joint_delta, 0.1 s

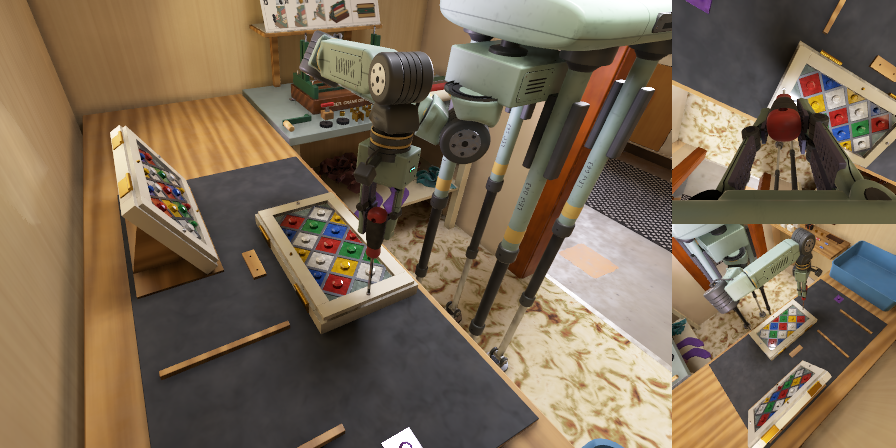R joints 40 112 -68 119 -63 95 57, 571 170 221, 5 3 -100, 46 -89 -1, 31. Torso joints 617. Base. Camera 887 592 622, -38 -69 -61, -89 46 3

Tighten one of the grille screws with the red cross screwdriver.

R489504488500496501714491 B500500500
